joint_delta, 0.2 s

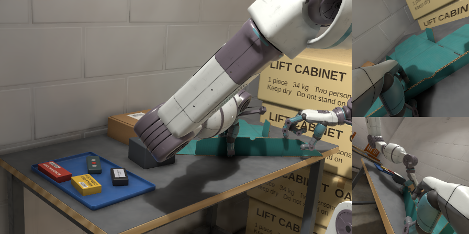R joints 13 30 -12 102 91 -60 -68, 552 -126 70, 18 50 -85, 28 80 53, 35, tips 23 20 140, 23 96 142, 9 54 93. L joints 38 33 -52 102 18 -67 44, 641 87 10, -2 0 -100, -99 17 2, 34, tips 23 -20 139, 23 -94 141, 9 -54 93. Torso joints 556. Base. Camera -784 747 571, 92 -29 -27, -29 -96 6

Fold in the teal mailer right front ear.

R504501499498498499504499t499501500i500500500m500500500 L503496496488509495493503t500501501i499494504m500499500 T499 B500500500
